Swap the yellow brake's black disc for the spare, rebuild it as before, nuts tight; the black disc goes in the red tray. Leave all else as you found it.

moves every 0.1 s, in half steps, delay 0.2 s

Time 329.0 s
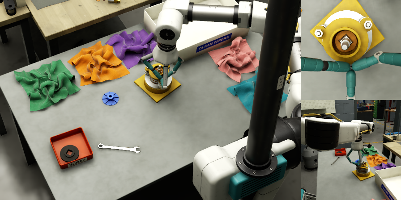C555 R528853509499600500589500454005t500492666i508504667m493504667e616765500

R498498498
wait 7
Ri497498499m502498499
R500500498t500501500i499499500m501499500
Rt500499500i501500500m499500500
Rt500498500i501501500m499501500
Rt500497500i502501500m498501500
Rt500497500i503502500m497502500
Rt500496500i504502500m496502500
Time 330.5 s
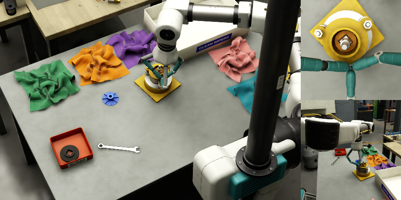C555 R528853509500600500589500454007t500491665i509505667m492505667e616765500

R498498498m496502500
Rt500498501i502501500
Rt500498501
Rt500499501
Rt500499501
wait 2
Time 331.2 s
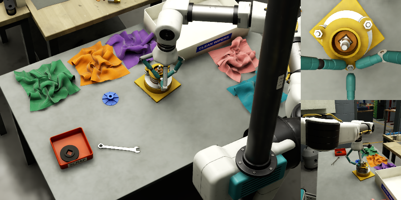C555 R528853509500600500589500454018t500485667i514507667m487508667e616765500

R500482498
R500466498
R500440498
R498424498
R498414500
R498420498
R500442498
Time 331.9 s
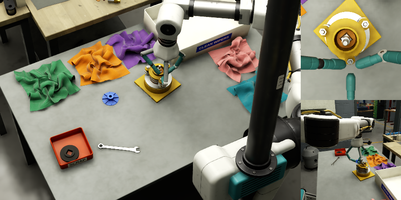C555 R528845509499600500589501454018t500484667i514507667m487508667e616762500

hold
hold
R498494498
R498496498
hold
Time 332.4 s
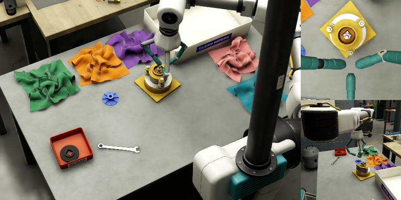C555 R528835509500600500589500454018t500484667i514507667m487508667e617757500

Rt500497504i503502504m497502504
Rt500479519i516510519m483510519
Rt500451531i541524531m458524531
Rt500435524i551530525m449530525
Rt500449510i542524511m458524511
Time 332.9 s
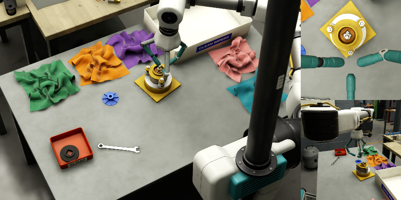C555 R528835509500600500589500454033t500476676i520511676m480511676e617757500

Rt500475500i527516500m473516500
Rt500491499
Ri506503499m495503499
hold
R498498498500486500500t500506500i494496500m505497500
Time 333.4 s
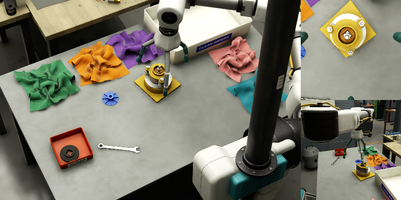C555 R528835509500600500589500454175t500405700i582547700m418548700e617757500

R498498498500460500500t500512500i489494500m510494500
R498498498500438500500t500511500i490494500m510494500
R500498498500426500500t500511500i490494500m510494500
R500498498500422500500t500511500i490494500m510494500
R500498498500420500500t500511500i490494500m510494500
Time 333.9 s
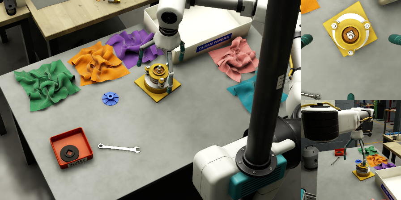C555 R528835509500600500597500475154t500416700i572541700m428542700e617758500

R498496498500420500500t500511500i490494500m510494500e500496500
R498496498502420500500t500511500i490494500m510494500
R498496498502418500500t500511500i490494500m510494500
R501498496500418500500t500511500i490494500m510494500
R500498498500420500500t500511500i489494500m510494500
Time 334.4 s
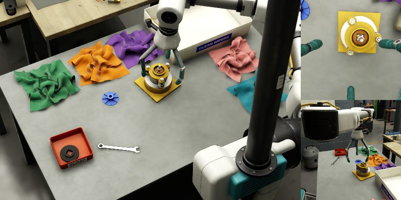C555 R528835509500600500595500532114t500436700i555531700m445532700e617757500

R498498498500420500500t500511500i489494500m510494500
R498498498500420500500t500511500i489494500m510494500
R498498498500420500500t500512500i489494500m510494500
R500498498500420500500t500512500i489494500m511494500
R500498498500418500500t500512500i489494500m511494500
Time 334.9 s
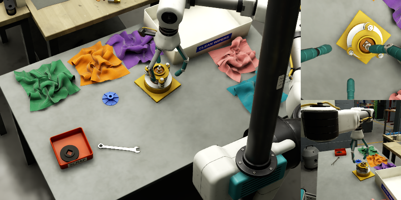C555 R528835509500600500562500579076t500455700i537521700m461522700e617757500

R500498498500418500500t500513500i489494500m511494500
R498498498500420500500t500513500i489494500m511494500e500496500
R498496498500420500500t500513500i489494500m511494500
R498496498500420500500t500512500i491495500m511494500
R498496498500418500500t500505498i495497498m505497498
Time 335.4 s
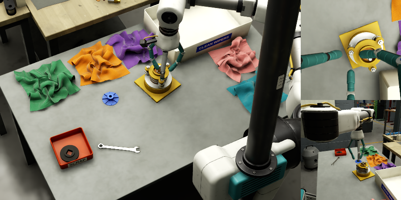C555 R528835509500600500509500600034t500477700i519511700m479512700e617758500

R498498498500418500500t500502500i499499500m501499500
R498498498502420500500t500502500i499499500m502499500
R500498498502420500500t500507498i494496498m507496498
R500498498500420500500t500501500i500500501m500499500
R500498498500420500500i501501501m499500501
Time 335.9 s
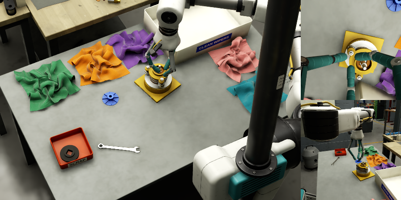C555 R528835509500600500452500588016t500486699i512507699m487507699e617757500

R499508496506434499500
R497524493516458501500
R498538491520480502500
R499546494
R499538496
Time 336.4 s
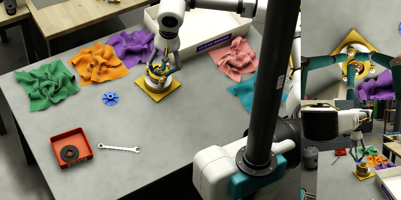C555 R528837509499600505418496558015t500486700i512507699m488507700e617758500

R498524498
hold
hold
hold
R500498498
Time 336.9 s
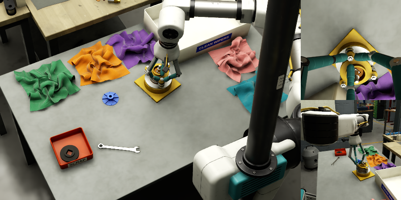C555 R528844509498600509418493556015t500486700i512507699m488507700e617760500

R500498498500496500500
R500498498500474498500
R500498498501454496500e500494500
R500506498503456497500
R500512498t500503500i498498500m503499500
R498514498t500505500i496497500m505498500
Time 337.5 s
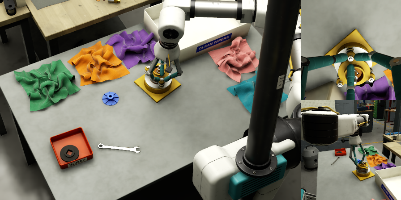C555 R528844509498600509410494543015t500486700i512507699m488507700e618760500

Rt500505500i496498500m505498500
Rt500501500i495498500m499500500
R500502498500506500500t500504498i496498498m503498498
R500502498499546504500t500508497i492495496m509495497
R500502498498590508500m509495497
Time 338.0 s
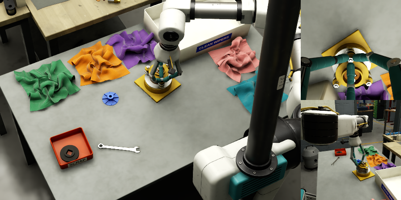C555 R528846509497599510407494536008t500489700i509505700m491505699e618760500

R498500498497624512500
R498502498497640514500i491496497
R498500498497646514500m507494497
R498500498497646514500e502510500
R498500498497646514500
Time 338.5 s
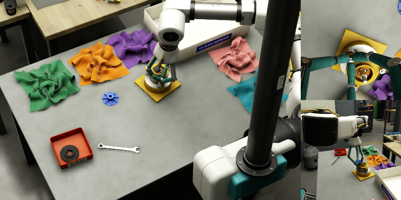C555 R528846509498599510451490587006t500490699i509504699m493505699e618762500

R498500498497646514500
R498500498497648514500
R498500498497648514500i491497497m506493497
R498500498497648514500
R500500498499648514500
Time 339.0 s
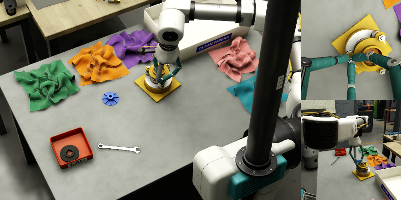C555 R528846509498600509551493586006t500491699i509504699m493505699e618764500

R500502498499648514500e505514497
R500500498499646514500
R500500498497646514500
R500500498497646514500
R500500498497648514500
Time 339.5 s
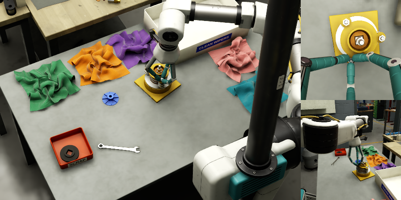C555 R528846509498600510600502500006t500491699i508505699m492505699e618766500

R498500498497648514500
R498500498497648514500e502516498
R500500498497648514500
R500500498497648514500
R500500498497646514500
